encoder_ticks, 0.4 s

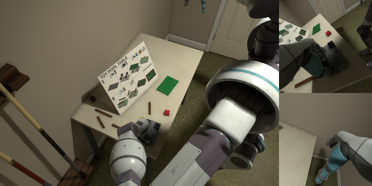R joints 16 73 12 109 68 -72 15, 604 -572 1112, 0 0 -100, 100 0 0, 119, tips 21 -14 152, 30 130 154, 6 130 155. L joints 21 76 -47 122 83 -35 -48, 372 282 781, 1 -1 -100, -26 97 -1, 26, tips 22 -34 153, 29 -80 154, 6 -80 154. Torso joints 532. Camera 47 690 1866, 39 -46 -80, -77 -64 0
2227,2875,2189,3287,2818,1232,2221,119,21,-14,152,30,130,154,6,130,155,2287,2912,1508,3437,2987,1651,1505,26,22,-34,153,29,-80,154,6,-80,154,532

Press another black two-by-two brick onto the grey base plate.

2227,2875,2188,3287,2818,1232,2221,119,21,-13,152,30,130,154,6,130,155,2285,2905,1506,3428,2986,1652,1498,11,24,-60,145,29,-64,148,6,-71,151,532
